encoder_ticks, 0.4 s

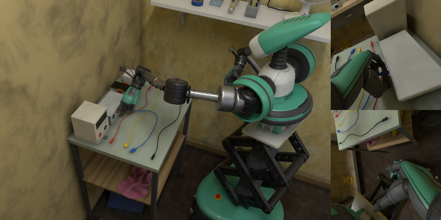R joints 12 20 -8 137 -99 112 -103, 258 -43 924, -72 64 -24, 55 32 -77, 96, tips 15 -12 123, 21 106 124, 4 106 125, -13 107 122, -28 104 102. L joints 106 43 -117 69 -111 91 -30, 603 435 834, 24 12 -96, 44 -90 0, 1, tips 16 -36 105, 19 -58 108, 7 -45 63, -10 -43 56, -22 -41 51. Torso joints 202. Base. Camera -315 1150 1901, 48 -55 -68, -71 -70 6
2184,2275,1963,3605,923,3323,874,96,15,-12,123,21,106,124,4,106,125,-13,107,122,-28,104,102,3252,2541,711,2834,780,3088,1705,1,16,-36,105,19,-58,108,7,-45,63,-10,-43,56,-22,-41,51,202,0,0,2048

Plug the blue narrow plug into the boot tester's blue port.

2184,2275,1963,3605,923,3323,873,96,15,-12,123,21,106,124,4,106,125,-13,107,122,-28,104,102,3255,2549,710,2852,778,3092,1713,7,16,-30,106,17,-63,107,7,-45,65,-10,-42,57,-22,-41,51,202,0,0,2048
